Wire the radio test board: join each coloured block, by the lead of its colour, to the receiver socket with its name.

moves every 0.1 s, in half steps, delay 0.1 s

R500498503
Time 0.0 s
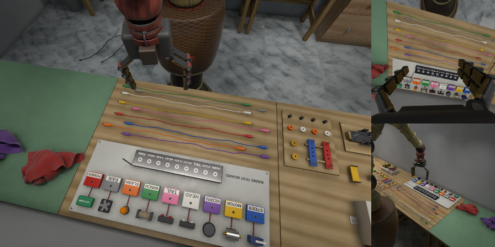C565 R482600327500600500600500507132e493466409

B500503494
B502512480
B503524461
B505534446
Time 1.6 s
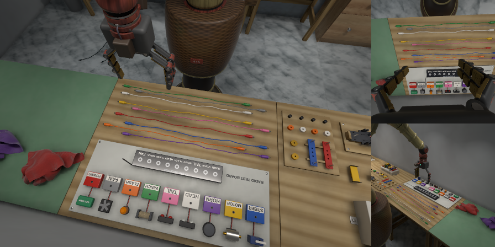C565 R471600332500600500598500482132e503466408

hold
R513500506
R531502512
R561508520
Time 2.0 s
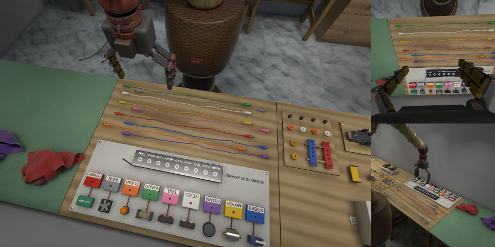C565 R473601332500600500598500482132e503465408

R584512526
R598514531
R594512529
R573510524
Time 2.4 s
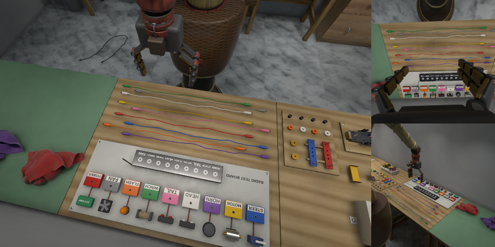C565 R489603337499600500598501481132e509464412

R546506517
R519502508
hold
hold
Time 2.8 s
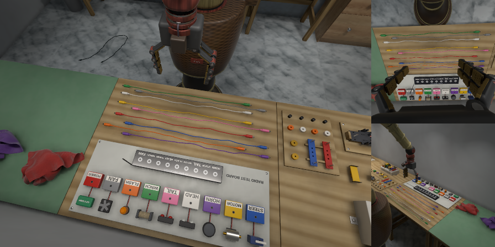C565 R498605340500600500598500482132e513463414

hold
R501496503
hold
hold
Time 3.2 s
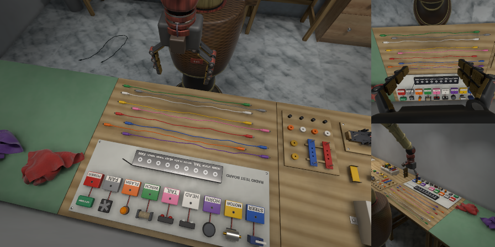C565 R498605340500600500598500481132e513463414

R499494504
hold
hold
R498496503
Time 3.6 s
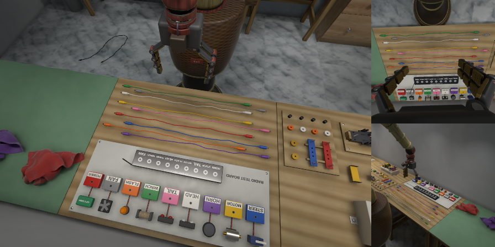C565 R498605340500600500598500481132e513463415

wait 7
R498498503
hold
hold
hold
R497504491500500500460
R493512475500500500460
R487526455500500500460
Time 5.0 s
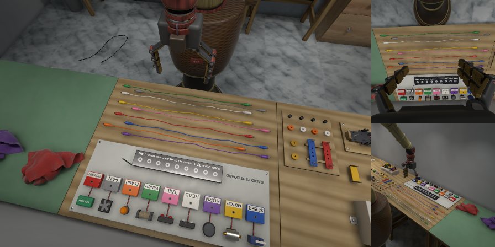C565 R498605340500600500598500481132e513463414

R484536435
R480548416
R478554402
R475560395497500501460
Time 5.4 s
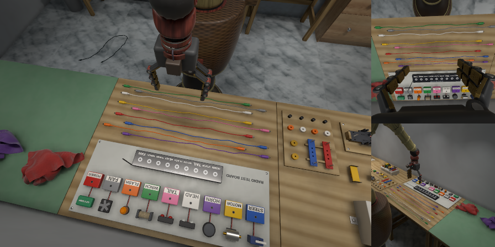C565 R495612327500600501598500481126e510469400

R475560395497502501460
R475558395497502501460
R476556398497500501460
R479552408497500501460
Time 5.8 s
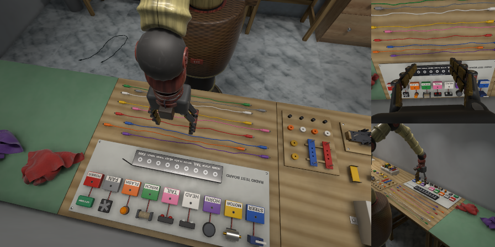C565 R490625305500600501598500481092e506483380

R481544421497500501460
R485528444497500501460
R491516464497500501460
R496506485497500501460
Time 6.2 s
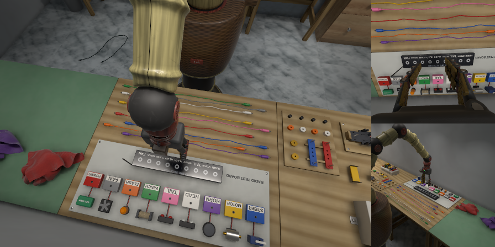C565 R487635289500600502598500481067e503496367

R498498496497500501467
hold
hold
hold
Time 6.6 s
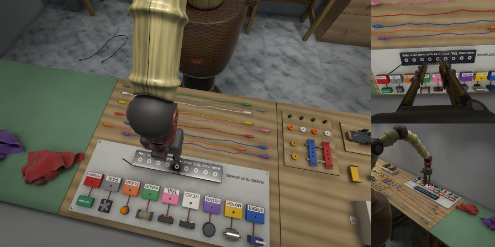C565 R486636287500600501598500481031e502498365

hold
R501498503
hold
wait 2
R487498508500508500500
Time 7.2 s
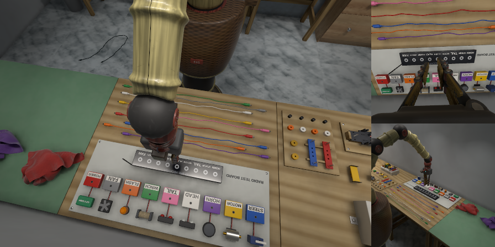C565 R487636287500600500598500481025e503498365

R474502516500520500500
R452508530500540500500
R436514543500556500500
R416518554501572498500
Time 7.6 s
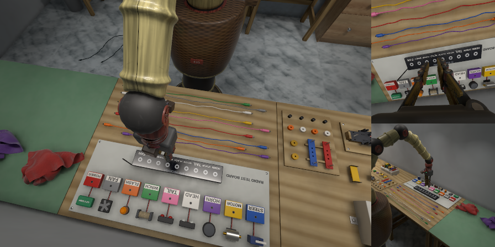C565 R480637290500600501593500463025e500498366

R407520560501580498500
R401520563501586498500
R401520563500586500500
R401522563500586500500
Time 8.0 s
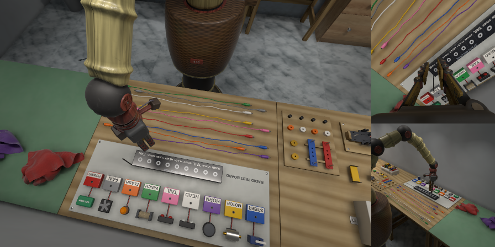C565 R462642302502600501558499419025e490498370

R404524562503584499500
R407528560502578501500
R414530555501570503500
R427536549499554504500
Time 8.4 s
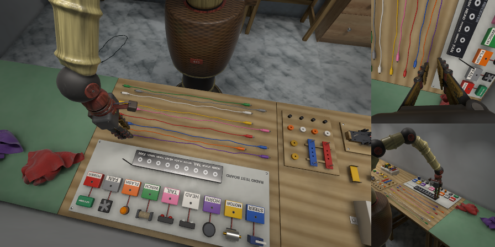C565 R442648313503600500506500400025e477500375

R442536538499538504500
R463530525501520506500
R478518514501510506500
R493506507
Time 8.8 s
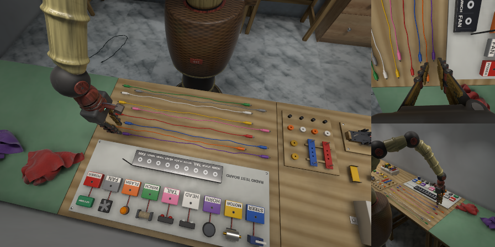C565 R431655320501600500482500402025e469505377

R499500504
R502496501500500500500
hold
R502496501
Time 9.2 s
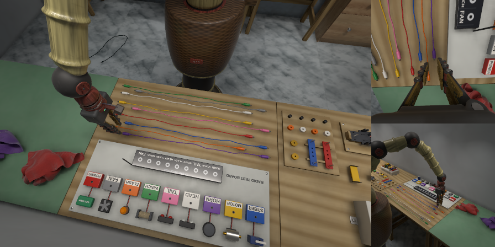C565 R430656321500600500481500402025e469506377

hold
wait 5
R504496501
hold
R504496501
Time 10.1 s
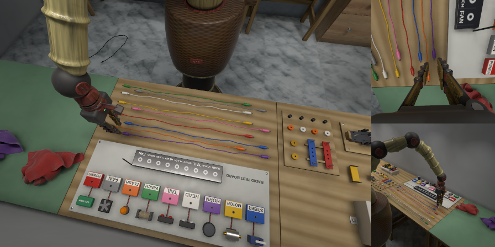C565 R430656321500600500481500402025e469506376

hold
hold
R511504498500500500496
R521514495500498500500
R536528491
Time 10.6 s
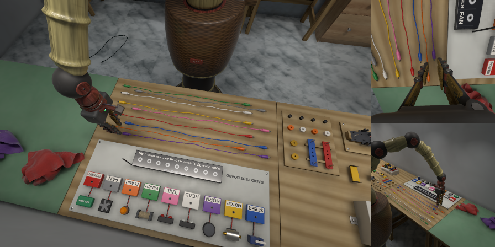C565 R431656320500600500481500402025e469506376

R543536486
R540540488499498502500
R526540494
R513530499
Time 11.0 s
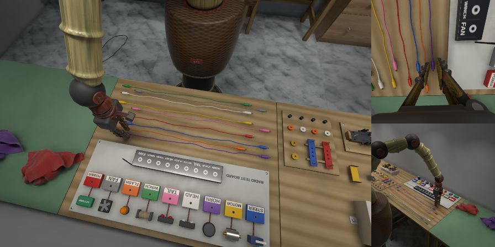C565 R438663318500600500482500402021e471510372

R503518502
R501506503
R501506503
hold
